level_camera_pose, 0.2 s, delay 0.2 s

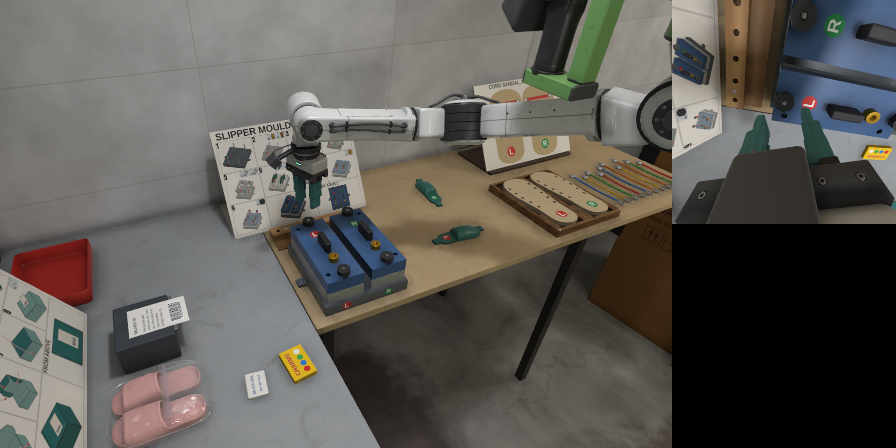R -65 573 904, 0 100 0, 73 0 -68, 41. Base. Camera 717, 1 58 81, 100 -1 0
R484643476500600500573500432041 B500500500

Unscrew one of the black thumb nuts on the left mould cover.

R484656475500600500573500432041
